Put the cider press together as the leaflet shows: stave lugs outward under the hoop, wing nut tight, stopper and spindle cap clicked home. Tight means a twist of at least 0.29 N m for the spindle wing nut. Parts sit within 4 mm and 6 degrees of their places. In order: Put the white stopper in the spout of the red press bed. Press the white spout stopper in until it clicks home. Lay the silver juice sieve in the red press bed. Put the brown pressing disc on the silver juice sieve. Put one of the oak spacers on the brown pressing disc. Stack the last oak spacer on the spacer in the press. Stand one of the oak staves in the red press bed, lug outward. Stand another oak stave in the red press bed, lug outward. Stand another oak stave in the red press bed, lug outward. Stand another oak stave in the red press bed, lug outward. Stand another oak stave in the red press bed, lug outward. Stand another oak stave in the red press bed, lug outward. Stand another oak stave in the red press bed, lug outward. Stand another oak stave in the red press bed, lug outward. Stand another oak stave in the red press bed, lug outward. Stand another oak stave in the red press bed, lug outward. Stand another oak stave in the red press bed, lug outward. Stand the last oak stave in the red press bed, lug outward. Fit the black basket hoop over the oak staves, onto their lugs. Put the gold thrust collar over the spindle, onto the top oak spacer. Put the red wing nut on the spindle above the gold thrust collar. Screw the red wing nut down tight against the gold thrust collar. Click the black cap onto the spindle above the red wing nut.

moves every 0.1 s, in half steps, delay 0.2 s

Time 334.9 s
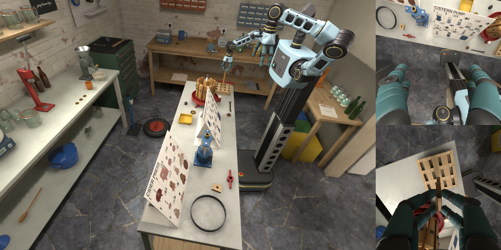C542 R599692676500600501584500446006t519489630i519512630m481512631r481489631e671614689 L603597494500600500497500600112t519566631i519434631m481434631r481566631e669563461

R400400437498590501500
R400398437498590501500e389542469
R400400437500588500500
R403402438501584502500
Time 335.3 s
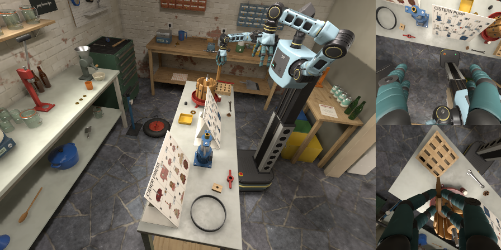C542 R583677667500600500550500413006t519489630i519512630m481512631r481489631e659622687 L603597494500600500497500600112t519566631i519434631m481434631r481566631e669563461

R409410442501578502500
R428426453501564502500
R449446465501548502500
R474468479
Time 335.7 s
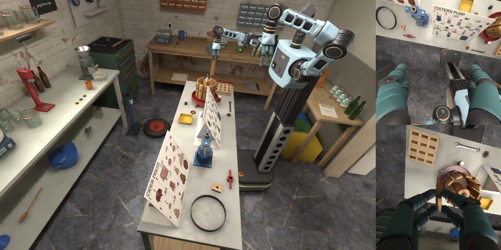C542 R564659656500600499497499400006t519489630i519512630m481512631r481489631e635625677 L603597494500600500497500600112t519566631i519434631m481434631r481566631e669563461

R491486491501512502500
hold
hold
hold
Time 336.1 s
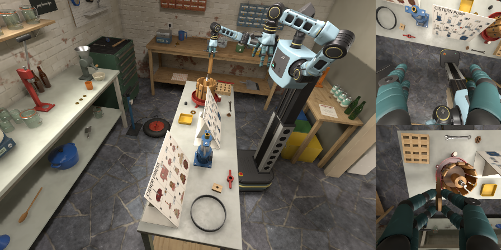C542 R561655653500600500485500401006t519489630i519512630m481512631r481489631e631625673 L603597494500600500497500600112t519566631i519434631m481434631r481566631e669563461

hold
Rt500507498i500488495
hold
hold
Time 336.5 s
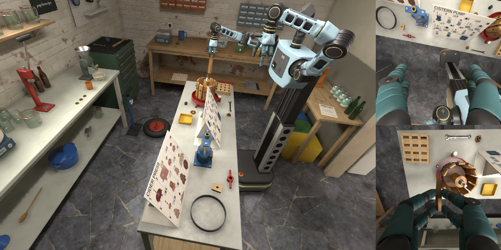C542 R560655654500600500485500401006t519489630i519512630m481512631r481489631e631625673 L603597494500600500497500600112t519566631i519434631m481434631r481566631e669563461

hold
R496512500
R488530499499498503500
R488564497
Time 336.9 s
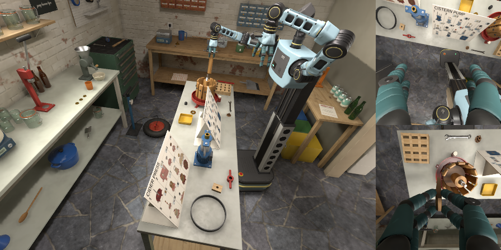C542 R560656654500600500485500401007t519489631i519512630m481512631r481489631e631625673 L603597494500600500497500600112t519566631i519434631m481434631r481566631e669563461

R495592494
R501610493e513528505
R503614492
R502608490
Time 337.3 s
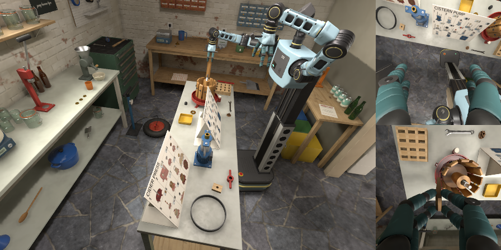C542 R558668653499600500486499401007t519489631i519512630m481512631r481489631e631628673 L603597494500600500497500600112t519566631i519434631m481434631r481566631e669563461

R503600488
R501582488
R502564490
R502538495
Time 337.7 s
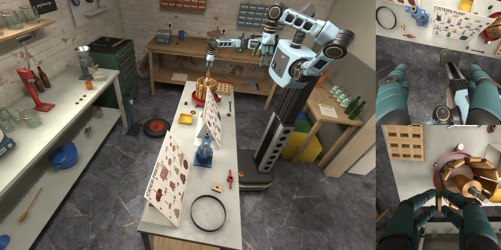C542 R558689651499600500486499401007t519489631i519512630m481512631r481489631e632634673 L603597494500600500497500600112t519566631i519434631m481434631r481566631e669563461

hold
hold
hold
hold
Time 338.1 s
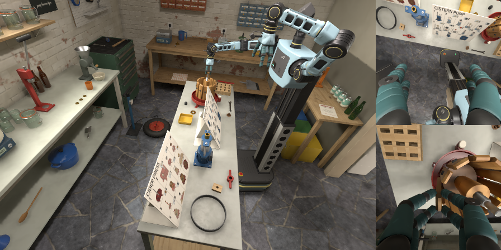C542 R558694651499600500486499401007t519489631i519512630m481512631r481489631e632636672 L603597494500600500497500600112t519566631i519434631m481434631r481566631e669563461

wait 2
R504500498
R504502494501500502500
R503504492
R502504490
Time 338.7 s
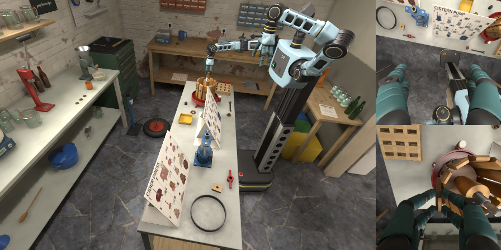C542 R558694650499600500486499401007t519489631i519512630m481512631r481489631e632636672 L603597494500600500497500600112t519566631i519434631m481434631r481566631e669563461

R502506490503500501500
R502506490
R503508492
R502508495
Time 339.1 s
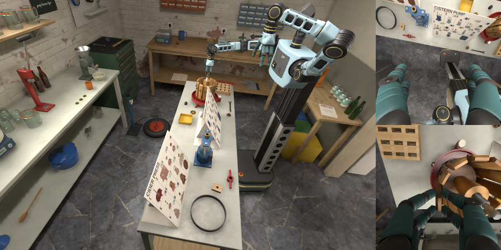C542 R558695649498600501486501401007t519489631i519512630m481512631r481489631e632637672 L603597494500600500497500600112t519566631i519434631m481434631r481566631e669563461

R503510496
R504512498
R504512498
R502512499
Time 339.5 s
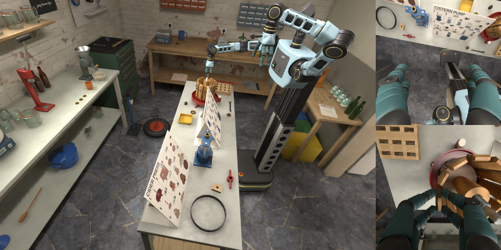C542 R558697648498600501486501401007t519489631i519512630m481512631r481489631e632637671 L603597494500600500497500600112t519566631i519434631m481434631r481566631e669563461

R502512499t499507497i501489495m501487494r501514493
R503512501
R504512500
R504510498
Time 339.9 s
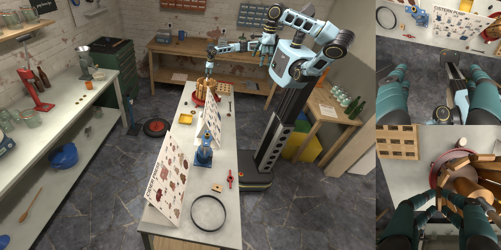C542 R558700648498600501486501401007t519489631i519512630m481512631r481489631e632638671 L603597494500600500497500600112t519566631i519434631m481434631r481566631e669563461

R502512499
R502512499
R502512499
R502512499
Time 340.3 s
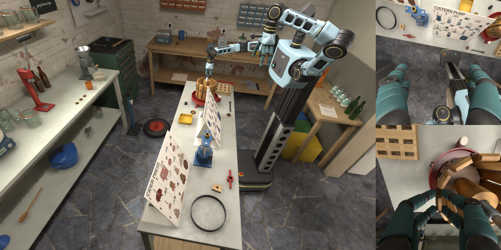C542 R558702648498600501486501401007t518489631i519512630m481512631r481490631e632639671 L603597494500600500497500600112t519566631i519434631m481434631r481566631e669563461

R502512499
R504512498
R504508498
hold
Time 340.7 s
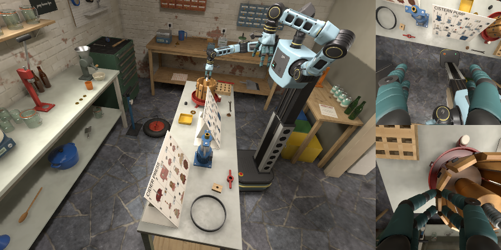C542 R558704648498600501486501401007t518489631i519512630m481512631r481490631e632640670 L603597494500600500497500600112t519566631i519434631m481434631r481566631e669563461

hold
Rt500505498i500491497m500490496r500510496
Rt500502499i500497499m500496499r500503499
Rt500499500i500501500m500501500r500499500
Rt500497500i500503500m500503500r500497500
Rt500495500i500505500m500505500r500495500
Rt500493500i500506500m500506500r500493500
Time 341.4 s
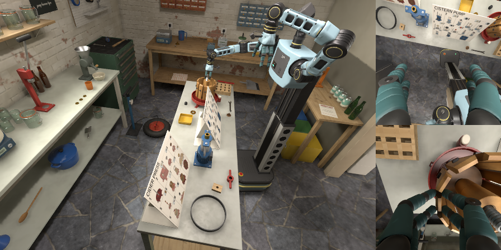C542 R558705648498600501486501401009t519488631i519513631m481513631r481488631e632640670 L603597494500600500497500600112t519566631i519434631m481434631r481566631e669563461

Rt500495500i500503500m500504500r500495500
Rt500498500
R503496501
R503478501500498500500
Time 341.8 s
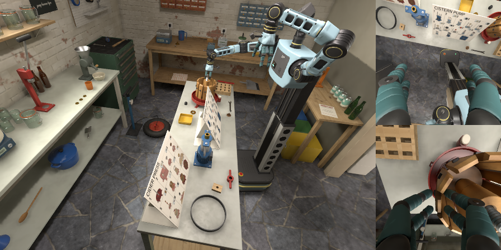C542 R558705648498600501486501401021t519481631i519518631m481519631r481482631e632640670 L603597494500600500497500600112t519566631i519434631m481434631r481566631e669563461

R502454499502490499500
R502416499504468500500
R503390496508444498500
R504382489511426499500
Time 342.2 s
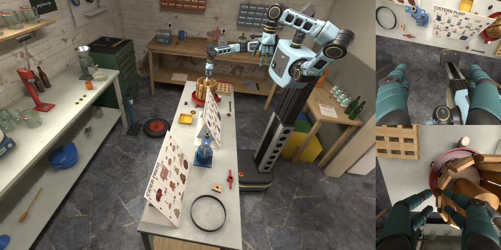C542 R558700648498600501490501401021t519482631i519518631m481519631r481481631e632639671 L603597494500600500497500600112t519566631i519434631m481434631r481566631e669563461

R506392475512416501500
R508412447512408503500
R510432420512400503500
R513456389512394505500
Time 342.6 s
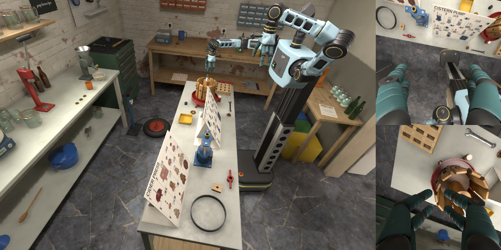C542 R558681646495600506534508406021t519482631i519518631m481519631r481481631e631632672 L603597494500600500497500600112t519566631i519434631m481434631r481566631e669563461

R516474368511392508500
R516488354508390512500
R517500353506392513500
R516512368503398512500
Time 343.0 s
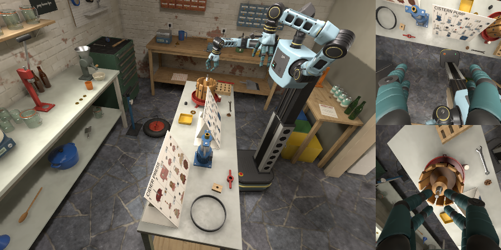C542 R560673623484598507587517454021t519482631i519518631m481519631r481481631e626631668 L603597494500600500497500600112t519566631i519434631m481434631r481566631e669563461

R514522391501408511500
R510530429500428509500
R506534462499450507500e502510499
R505524487498474505500e504502505
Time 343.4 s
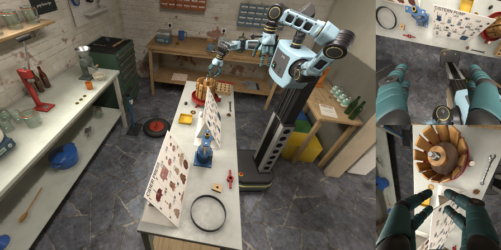C542 R561675603477597499597523505021t519482631i519518631m481519631r481481631e622633663 L603597494500600500497500600112t519566631i519434631m481434631r481566631e669563461

R504512498
R503502501498498501500
R503500501
hold
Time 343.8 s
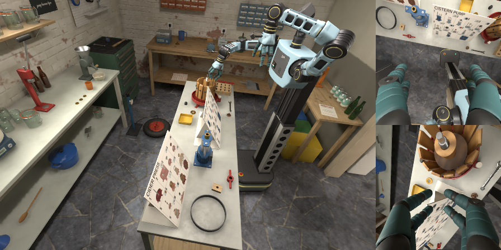C542 R562679600474597495594526521021t519482631i519518631m481519631r481481631e622634663 L603597494500600500497500600112t519566631i519434631m481434631r481566631e669563461

hold
L504500494500498500500
L506502479501492502500
L509504455503482505500
